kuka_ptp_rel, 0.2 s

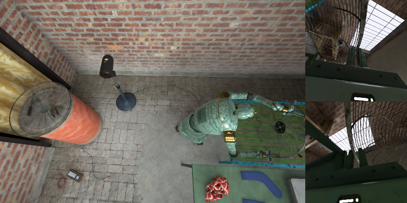R joints 54 27 -19 69 45 32 -15, 815 -371 678, 93 -6 37, -3 97 25, 16. L joints 114 9 -47 86 34 -63 -23, 797 -15 1084, 90 -42 10, -3 16 99, 9. Torso joints 21. Base. Camera -528 -523 2359, -7 40 -91, 100 8 -4

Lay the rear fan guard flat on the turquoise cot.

R: PTP_REL {A1 3.01, A2 1.02, A3 -2.62, A4 -3.37, A5 -2.59, A6 2.58, A7 1.86}
R: GRIP(0.0)
L: PTP_REL {A1 -1.83, A2 1.31, A3 0.43, A4 1.94, A5 -2.62, A6 2.39, A7 0.53}
L: GRIP(0.0)
